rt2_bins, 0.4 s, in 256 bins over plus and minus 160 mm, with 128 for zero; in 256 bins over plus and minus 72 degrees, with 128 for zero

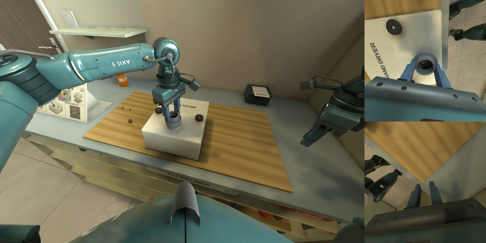R 341 -359 208, 1 0 -100, 67 -74 1, 22. L 459 44 193, -2 -3 -100, -82 57 0, 46. Base. Head 1 43. Camera 112 1 485, 73 1 -68, 2 -100 0

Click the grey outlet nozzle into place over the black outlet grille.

0 128 128 128 128 128 128 203 128 128 124 130 126 128 172 128 128 128 128 128
